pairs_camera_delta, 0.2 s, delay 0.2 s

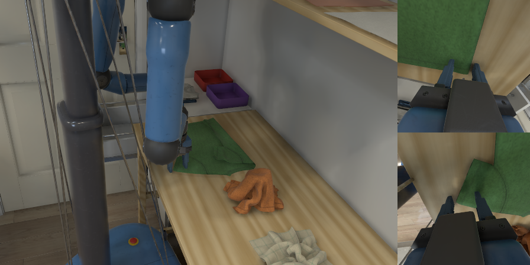R -80 126 1447, -2 84 54, 91 -21 37, 51. L -117 -23 1685, -3 84 54, -91 21 -36, 45. Base. Camera 1665, 7 -85 -52

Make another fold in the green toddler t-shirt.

R: position x=+4 y=+1 z=+3 grip=-13 | L: position x=+3 y=+1 z=+2 rotation rx=-0.1 ry=+0.0 rz=+0.0 grip=-10 | base forward=+0 left=+0 turn_left=+0.0
